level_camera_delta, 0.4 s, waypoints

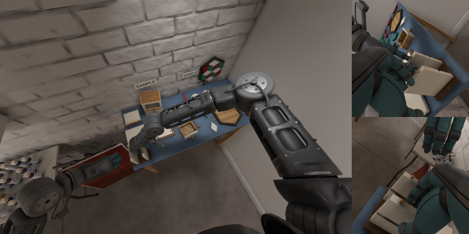R -176 622 146, 0 100 1, -92 0 -38, 28, tips 15 25 124, 21 67 125, 4 67 125, -12 68 122. L -291 559 70, -17 90 40, -93 -1 -37, 42, tips 15 -18 124, 21 -75 125, 4 -76 125, -12 -76 122. Camera 735, 0 88 48, 100 0 0

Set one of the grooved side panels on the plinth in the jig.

R499524501500500500487t500505500i500491500m500492500r500491500 L500500500t500500500i500500500m500500500r500500500
